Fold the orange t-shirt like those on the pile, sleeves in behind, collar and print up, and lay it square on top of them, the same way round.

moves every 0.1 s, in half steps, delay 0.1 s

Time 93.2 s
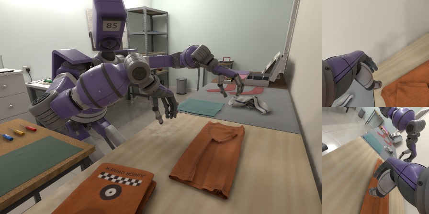C519 R499562406514599494548498588036t515522624i521573625m504572625r487572622e418543379 L575554443522597487416526548036t515478624i521428625m504427625r487427622e527526534

R472476538506478517500e521480502
R476482527505482515500e516484502
R482484519504486512500e516482502
R489490513502490507500
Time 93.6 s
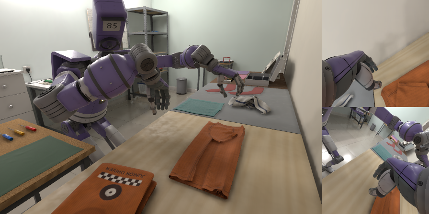C519 R493558413502600499534500594036t515522624i521573625m504572625r487572622e422539380 L575554443522597487416526548036t515478624i521428625m504427625r487427622e527526534

R493494506501494503500
hold
hold
hold
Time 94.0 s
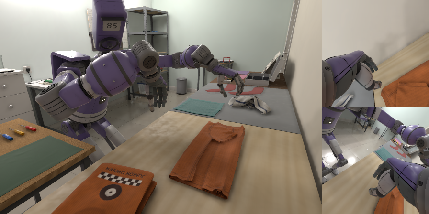C519 R492556414500600500530500595036t515522624i521573625m504572625r487572622e422538380 L575554443522597487416526548036t515478624i521428625m504427625r487427622e527526534

hold
L497502497499502502500
L490506492498502506500
L482510485496504509500
L475512477492506514500
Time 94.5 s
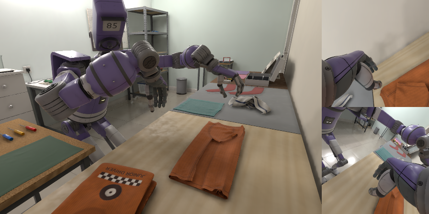C519 R492557414500600500530500595036t515522624i521573625m504572625r487572622e422538380 L574555442520597486416524549036t515478624i521428625m504427625r487427622e527527533

L467516470491510518500
L460516465489510523500e498506493
L451516461485512526500e500504489
L442514456483512532500e499508487
